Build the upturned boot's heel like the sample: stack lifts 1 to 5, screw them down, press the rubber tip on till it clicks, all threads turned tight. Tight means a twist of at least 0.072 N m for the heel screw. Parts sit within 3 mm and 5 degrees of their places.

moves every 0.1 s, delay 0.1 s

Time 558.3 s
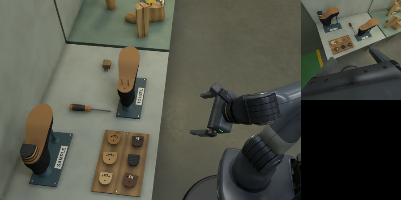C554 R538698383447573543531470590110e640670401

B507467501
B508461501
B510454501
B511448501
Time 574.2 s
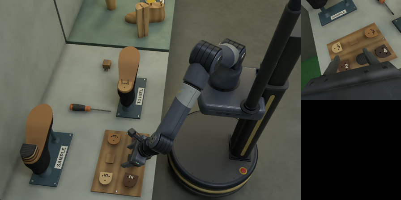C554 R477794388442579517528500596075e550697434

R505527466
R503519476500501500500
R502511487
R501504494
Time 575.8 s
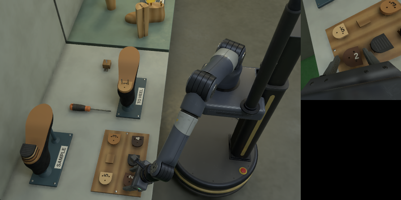C554 R479813376442579518530500596075e548716424

hold
R500498501499500501468
hold
R501499501500500500500
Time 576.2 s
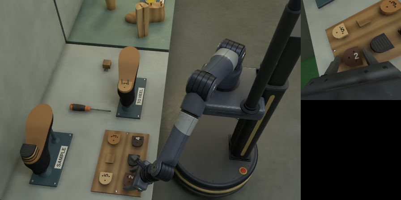C554 R479813376441579518530501596061e548715424

hold
hold
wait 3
R500488502
R500476505
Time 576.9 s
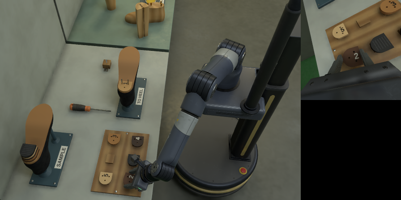C554 R479812377442579518530500596055e548714424

R499466515500499500500
R497462527500498500500
R496461536500497500500
R496464540500497500500
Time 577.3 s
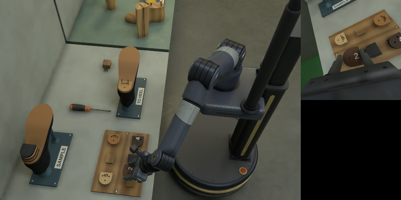C554 R478797385441579516527500596055e550698434

R496465542500497500500
R496464542500497500500
R496464542500497500500
R496465542501497500500
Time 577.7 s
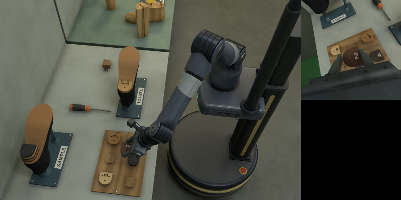C554 R476782403440579513522501598055e553681449

R496465541501497500500
R495465541500497500500
R495465543500497500500
R496468544500497500500
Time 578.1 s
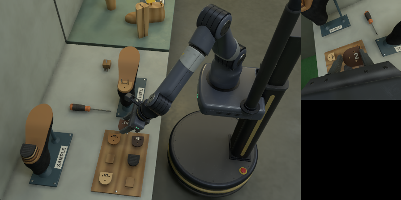C554 R474767421440579510517500599055e559669465

R497473548500498500500
R498480551500498500500
R498488552
R498495554
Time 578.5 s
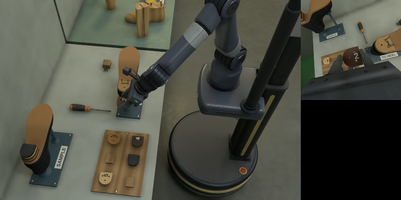C554 R473756443440579507513501599055e566662480

R499501553
R500503549
R501503537
R500502522
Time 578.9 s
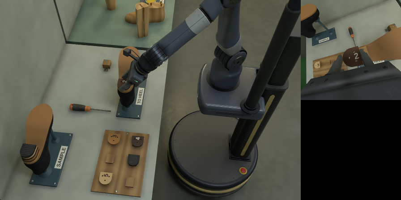C554 R473757464440580507513501599055e570660488

R500501511
hold
hold
hold
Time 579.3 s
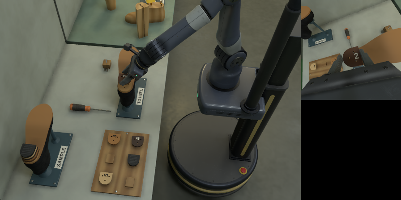C554 R473757468440579508513500599055e571660489

hold
R500504500
R499509500
R499514500
R500518501
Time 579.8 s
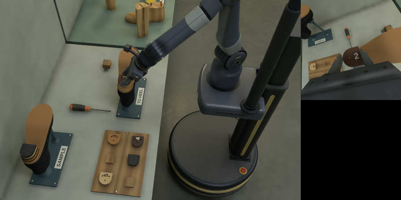C554 R472760468440579508513500599055e568661487

R501518501
R501515501
R501509501
hold
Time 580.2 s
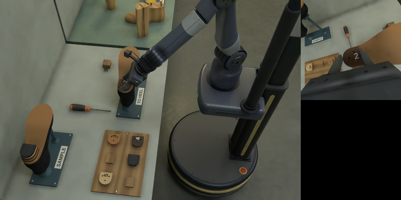C554 R472768468440579508513500599055e564662486

hold
R500500501500500500513
hold
hold
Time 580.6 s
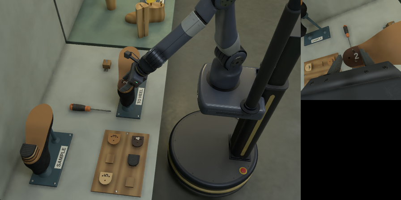C554 R472768468440580508513500599067e564662486

hold
R501498500
R501489500
R500479499
